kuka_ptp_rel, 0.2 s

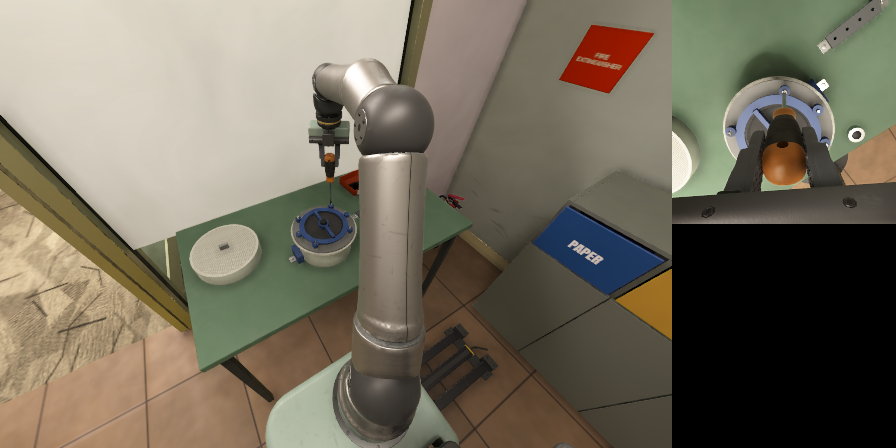R joints 33 30 18 76 -9 76 18, 577 -204 302, 1 0 -100, -54 -84 0, 31. Torso joints 512. Base. Camera 1 110 723, 59 -34 -73, -50 -86 0

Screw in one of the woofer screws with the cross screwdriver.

PTP_REL {A1 3.07, A2 0.45, A3 4.71, A4 0.22, A5 -2.37, A6 0.23, A7 -24.20}
GRIP(21.5)
